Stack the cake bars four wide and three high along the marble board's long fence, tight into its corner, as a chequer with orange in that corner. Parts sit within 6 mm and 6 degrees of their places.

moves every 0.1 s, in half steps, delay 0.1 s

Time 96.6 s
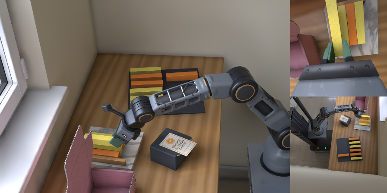C538 R454794568445583513523500597024e564743575

hold
R494512502
R487526502499498503500
R484536499
R488534496
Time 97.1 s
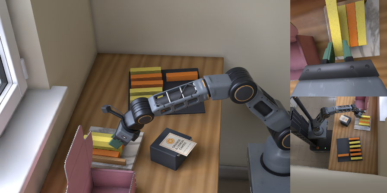C538 R452798568444582513523500597024e562745575

R489530495
R492524496
R495514496
R498508497500500500514
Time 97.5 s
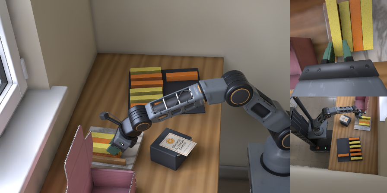C538 R450804568444582513522500597024e560747575

hold
hold
R500500500
hold
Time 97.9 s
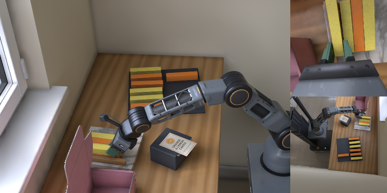C538 R450805567444582513523500597037e560747575

hold
hold
hold
R525488495
R548476492
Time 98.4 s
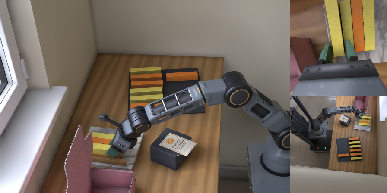C538 R452804567444582513523500597038e562745575

R553468503
R547468519499500498500
R552460544499498496500
R558452564498498494500
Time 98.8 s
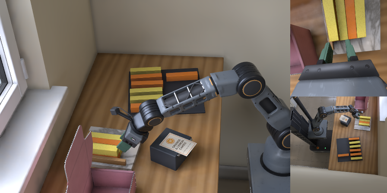C538 R463796571445582512522500598038e573737578

R562456576500496493500
R561464582499496491500
R559474586499496491500
R558484591500494493500
